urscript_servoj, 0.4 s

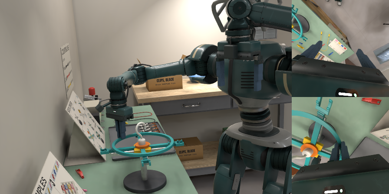R joints 79 49 -78 91 -97 93 32, 505 -272 1017, 0 0 -100, 15 -99 0, 8. L joints 131 46 -104 93 -61 105 -132, 433 238 1272, 0 0 -100, 0 100 0, 110. Torso joints 471. Base. Camera 1218 805 1476, -60 -76 -23, -77 63 -7
servoj([1.3800, 0.8628, -1.3628, 1.5821, -1.6901, 1.6316, 0.5530]) # right
rq_move(236) # right
servoj([2.2905, 0.8019, -1.8112, 1.6234, -1.0603, 1.8295, -2.3117]) # left
rq_move(0) # left
set_torso([0.471])
set_base([0.000, 0.000, 0.0000])

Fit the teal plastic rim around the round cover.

servoj([1.3638, 0.8590, -1.3659, 1.5679, -1.6973, 1.6107, 0.5439]) # right
rq_move(255) # right
servoj([2.2897, 0.8004, -1.8114, 1.6210, -1.0605, 1.8296, -2.3128]) # left
set_base([0.000, 0.000, 0.0001])
